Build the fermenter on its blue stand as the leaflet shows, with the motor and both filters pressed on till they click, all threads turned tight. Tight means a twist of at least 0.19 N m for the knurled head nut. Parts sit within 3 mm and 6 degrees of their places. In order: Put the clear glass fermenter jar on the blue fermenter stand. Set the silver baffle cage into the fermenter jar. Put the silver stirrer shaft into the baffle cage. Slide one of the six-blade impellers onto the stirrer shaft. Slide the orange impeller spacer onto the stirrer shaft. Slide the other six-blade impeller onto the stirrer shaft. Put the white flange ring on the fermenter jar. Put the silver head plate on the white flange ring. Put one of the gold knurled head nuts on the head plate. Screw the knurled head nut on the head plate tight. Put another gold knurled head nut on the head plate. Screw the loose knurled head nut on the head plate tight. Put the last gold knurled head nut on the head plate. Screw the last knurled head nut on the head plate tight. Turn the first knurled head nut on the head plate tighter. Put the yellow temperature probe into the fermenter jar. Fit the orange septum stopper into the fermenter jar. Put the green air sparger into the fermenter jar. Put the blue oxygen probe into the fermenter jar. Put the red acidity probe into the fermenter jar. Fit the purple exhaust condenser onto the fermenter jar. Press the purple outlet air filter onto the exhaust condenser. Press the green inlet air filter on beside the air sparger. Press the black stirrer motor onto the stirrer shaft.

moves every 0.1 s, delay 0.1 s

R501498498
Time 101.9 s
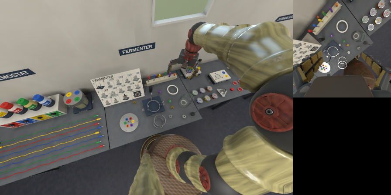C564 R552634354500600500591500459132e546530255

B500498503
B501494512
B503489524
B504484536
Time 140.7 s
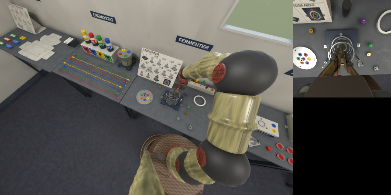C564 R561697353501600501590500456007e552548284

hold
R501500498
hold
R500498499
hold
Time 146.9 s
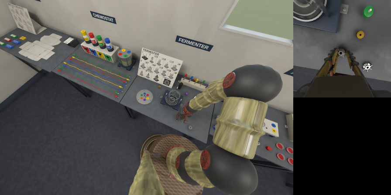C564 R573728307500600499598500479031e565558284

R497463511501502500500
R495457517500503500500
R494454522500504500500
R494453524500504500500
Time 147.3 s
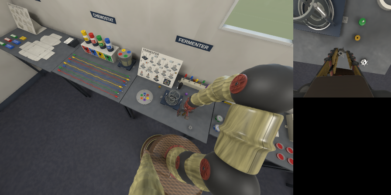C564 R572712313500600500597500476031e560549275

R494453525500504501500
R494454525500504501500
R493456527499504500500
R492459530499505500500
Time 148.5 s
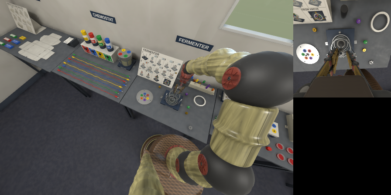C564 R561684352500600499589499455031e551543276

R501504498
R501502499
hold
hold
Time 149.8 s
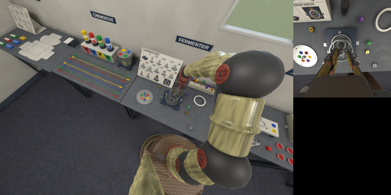C564 R561694352499600498589500455031e552547283

R500534499
R500533499
R500531498
R500527498
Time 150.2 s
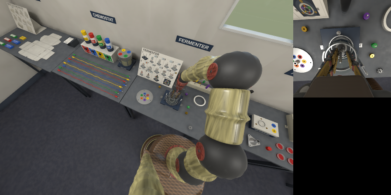C564 R561709352499600498589500455031e553555291

R501520499
R501513498
R500505498
hold
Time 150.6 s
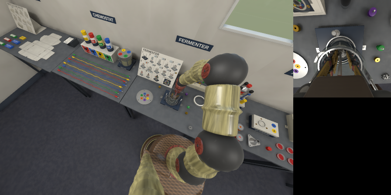C564 R561719352499600498589500455032e554561297

hold
hold
R501500499500500500508
hold
hold
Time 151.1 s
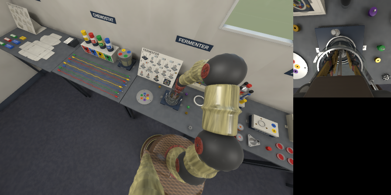C564 R561719352499600499589500455031e554561297

hold
hold
R500499498
R500493498
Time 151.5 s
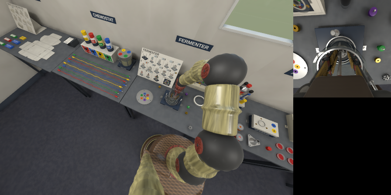C564 R561719352499600499589500455039e554561297

R500481498
R500465499
R500452499501500500500
R501446499
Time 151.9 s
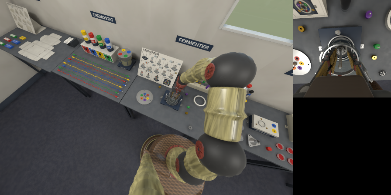C564 R561709351500600499589500455040e553557292

R501444499
R507449506500500500494
R517459518502500499500
R527473529502500499500
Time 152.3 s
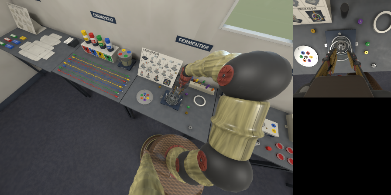C564 R563688354500600501589500455040e552545281

R534486536502500499500
R537496540503500498500
R538501540504499498500
R537502539505499498500
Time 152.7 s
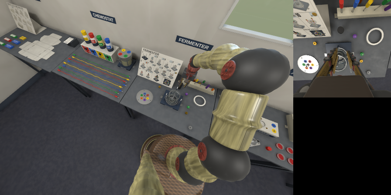C564 R579683371502600505590501456034e559549287

R537503538505500498500
R537505538504500498500
R537506539504500497500
R538507540505500497500
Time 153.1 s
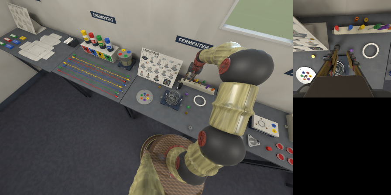C564 R595685388504599510590501456034e566559298

R537507539505500498500
R537506539505499498500
R537506539505499498500
R533515535504500498500
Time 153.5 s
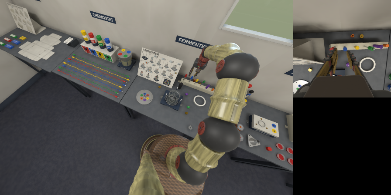C565 R608688403506599514590501456034e572567305

R526530526503500498500
R517543518503500498500
R510547511
R506540505
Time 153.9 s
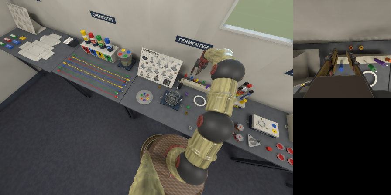C565 R618702414508598517590501456034e578583314

R503527501
R502514500
R501506498
hold
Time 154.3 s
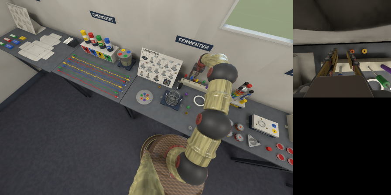C565 R620713415508598518590500456034e580591317

R500499499501500500500
hold
hold
R500498498
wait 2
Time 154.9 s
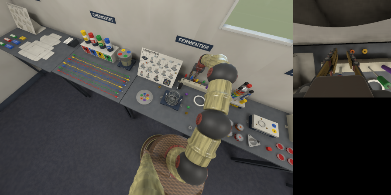C565 R620714415508598519590501456034e580592317

R510503494
R520508489
R525512486500500500500
R522512488
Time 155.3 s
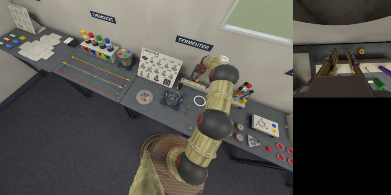C565 R625716412508598519590501456034e583593317

R514513492
R505513496
R501514498500500499500
R500513498
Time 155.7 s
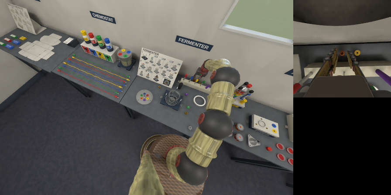C565 R630723410508598519590500456034e586596317

R500507499
hold
hold
R500498498500500500479
hold
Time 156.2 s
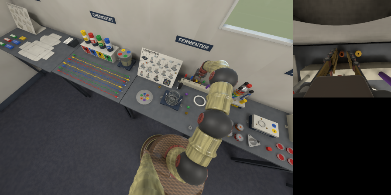C565 R630726410509598519590500456034e586599317

R500499499
hold
hold
hold
hold
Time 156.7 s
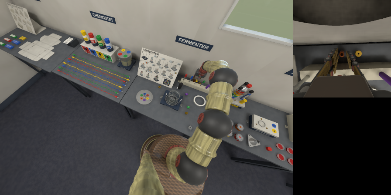C565 R630726410509598518590500456027e586599318

hold
hold
hold
R500485498
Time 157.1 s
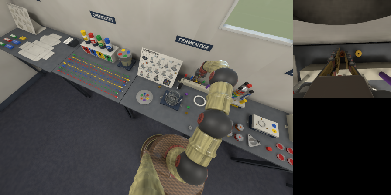C565 R630726410509598518590500456016e586599318

R500471498
R500455497
R499448494
R500442492
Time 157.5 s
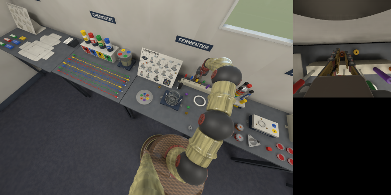C565 R629716409509598519590500456016e585592315

R499444487
R498449478
R497455468
R496466457
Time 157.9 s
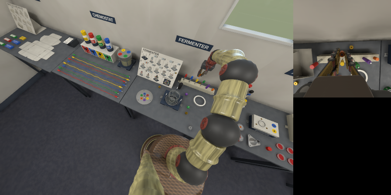C565 R629691402510598519590500456016e581571303

R494480449
R494500447
R494516449
R494526450
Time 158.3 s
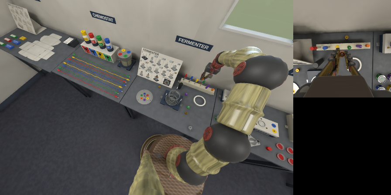C564 R626686383510598519590500456016e579559292

R494527451
R494527451
R494526451
R493527451
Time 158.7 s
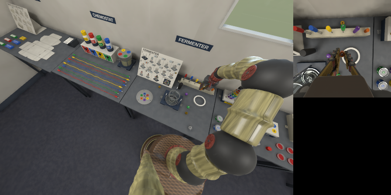C564 R624697365509598519590500456016e579557286

R494527451
R494527451
R494527451500500500500
R493527452
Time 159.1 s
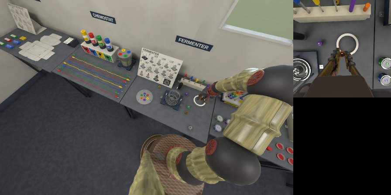C564 R621709344509598519590500456016e581557281

R494526455
R496522466
R497519478
R498515490
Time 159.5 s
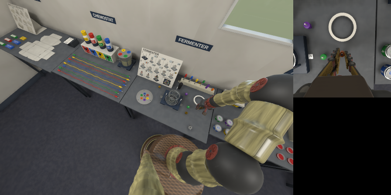C564 R618721327509598519590500456016e583560277

R499512496
R500506499
hold
hold
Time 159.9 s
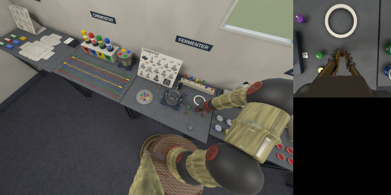C564 R618727324509598519590500456016e584564277

hold
hold
R499499500
hold
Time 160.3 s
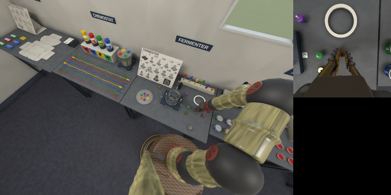C564 R618727325509598519590500456016e584564277

hold
hold
R499499499500500500510
R500499499500500500509
R500499499
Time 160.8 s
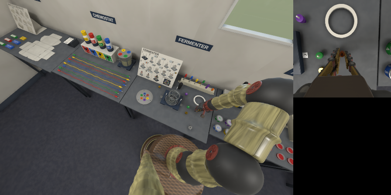C564 R618727325510598519590500456016e584564278

hold
hold
hold
hold
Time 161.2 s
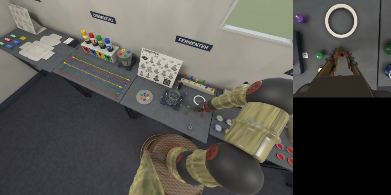C564 R618727325509598519590500456025e584564278

hold
R500493499
R500484499
R500476499500500500509
R500473499499500501500
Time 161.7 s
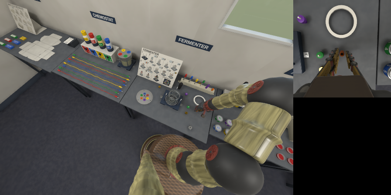C564 R618724325509598519590500456025e584562276

R500476501494500504500
R500484502485500508500
R501492501483500508500
R502496500490500504500
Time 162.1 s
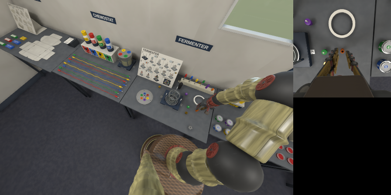C564 R618715326504600509590501456030e584556278

hold
hold
hold
hold
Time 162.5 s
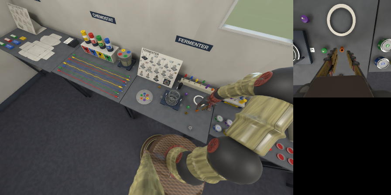C564 R618714325500600500590500456034e584556279

hold
hold
R500506499
R500513499499500500500
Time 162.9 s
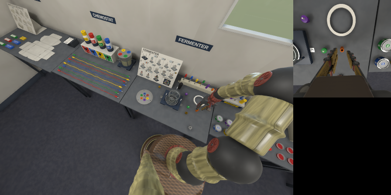C564 R618714325500600501590500456034e585557280

R499516499
R499514500
R500512500
R500511499
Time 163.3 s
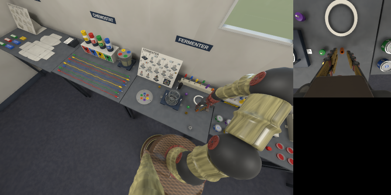C564 R618721325500600499590500456034e587561283

R500511499
R499510499
R499506499
hold
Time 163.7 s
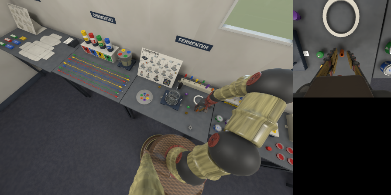C564 R618726325500600499590500456034e588564286

R500498499
R500498499501500500479
hold
hold
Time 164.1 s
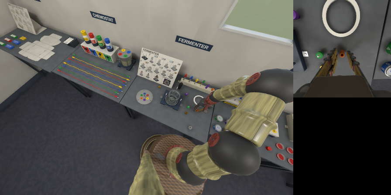C564 R618726325500600500590500456034e589565286

hold
hold
hold
hold
